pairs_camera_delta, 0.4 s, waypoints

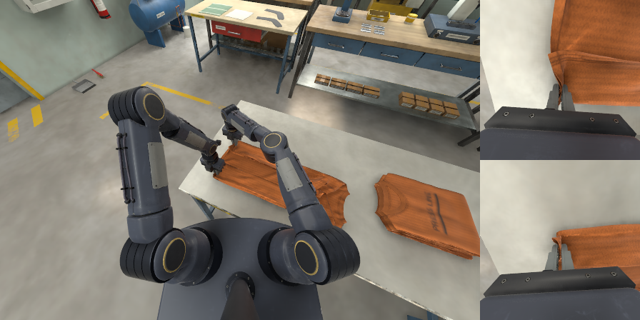R -30 -99 962, 7 55 83, 90 32 -29, 6. L -123 64 861, 7 55 83, 90 32 -29, 5. Base. Head 0 58. Camera 1580, 0 -53 -85

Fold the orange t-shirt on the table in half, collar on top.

R: position x=+2 y=+1 z=+1 rotation rx=-0.1 ry=-0.2 rz=+0.1 grip=+1 | L: position x=+1 y=+2 z=+0 rotation rx=+0.0 ry=-0.2 rz=+0.1 grip=-5 | base forward=+0 left=+0 turn_left=+0.0 | head pan=-0.1 tilt=+0.0
